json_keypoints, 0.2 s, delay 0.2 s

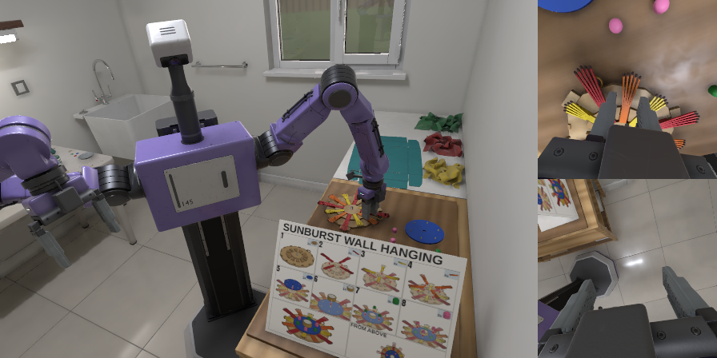R 395 -245 406, 24 20 -95, 64 -77 0, 94. L 179 550 56, 0 0 -100, 25 -97 0, 31. Base. Camera 943 -30 791, -82 23 -52, 32 94 -9
{"right": {"points": [366.9, -268.3, 519.7, 358.8, -200.9, 405.5, 432.0, -288.3, 405.6]}, "left": {"points": [179.2, 549.4, 176.0, 185.6, 525.2, 56.0, 172.9, 574.2, 56.1]}, "base": [0.0, 0.0, 0.000]}

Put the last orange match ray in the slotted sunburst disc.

{"right": {"points": [367.4, -268.6, 519.5, 359.2, -201.1, 405.4, 432.3, -288.5, 405.3]}, "left": {"points": [262.1, 568.9, 188.8, 274.1, 547.0, 68.8, 248.8, 590.8, 68.9]}}
